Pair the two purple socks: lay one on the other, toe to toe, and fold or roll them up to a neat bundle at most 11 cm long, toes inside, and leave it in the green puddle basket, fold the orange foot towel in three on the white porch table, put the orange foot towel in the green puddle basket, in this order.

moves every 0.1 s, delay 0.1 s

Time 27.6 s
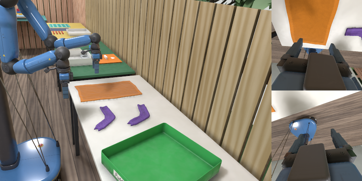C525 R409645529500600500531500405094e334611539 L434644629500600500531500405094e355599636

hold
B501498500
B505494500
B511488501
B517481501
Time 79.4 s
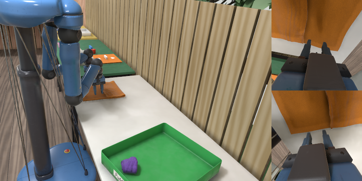C525 R440681608503599510592493538040e419651530 L417681662507600505408508461040e351649616

R481501488499500502500 L481501488
R492501495 L491501494
R498500499
hold
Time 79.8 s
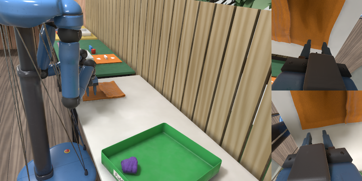C525 R431681602502600509592495538040e418650523 L408681655505600503408506461040e343646610

hold
hold
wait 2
L500499501
hold
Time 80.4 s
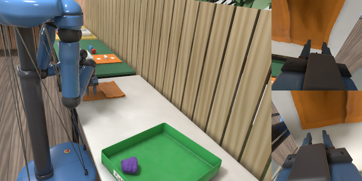C525 R431681602501600508592496539040e418650523 L408681656504600503408505461040e343646610

hold
R500500500
hold
B497503500
B489508500
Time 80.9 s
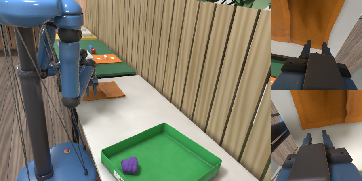C525 R431681602501600508592496539040e418650523 L408681656504600503408505461040e343646610

B478514499
B472518499
B474517499
B483511499
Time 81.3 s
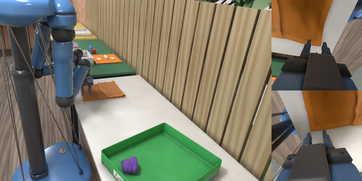C525 R419681603501600508592496538040e408650524 L397681657504600503408505461040e334646611

hold
hold
hold
hold
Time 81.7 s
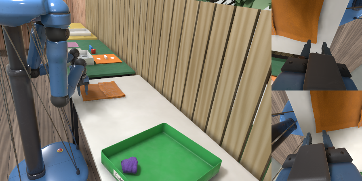C525 R415681603502600508592495538040e402650524 L393681657505600503408506461040e328646611

hold
hold
L498500500
hold
